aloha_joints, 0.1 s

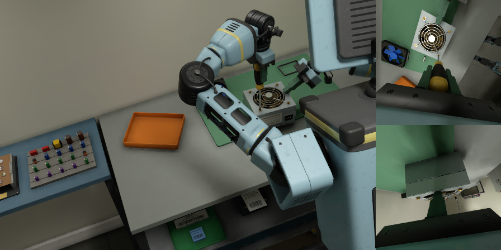R joints 82 24 -63 83 96 -58 -47, 552 21 113, 3 80 -60, -100 3 0, 0. L joints 133 33 -98 95 -72 91 -19, 502 148 266, 0 -1 -100, -99 -17 0, 31. Torso joints 440. Base. Camera -572 575 1235, 69 -10 -71, -26 -96 -13
[2.324, 0.568, -1.709, 1.660, -1.265, 1.595, -0.328, 0.28, 1.428, 0.418, -1.095, 1.445, 1.683, -1.007, -0.816, 0.00, 0.440, 0.000, 0.000, 0.000]

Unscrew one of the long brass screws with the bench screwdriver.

[2.353, 0.566, -1.752, 1.657, -1.248, 1.568, 0.173, 0.00, 1.429, 0.414, -1.104, 1.435, 1.675, -1.012, -0.814, 0.00, 0.440, 0.000, 0.000, 0.000]
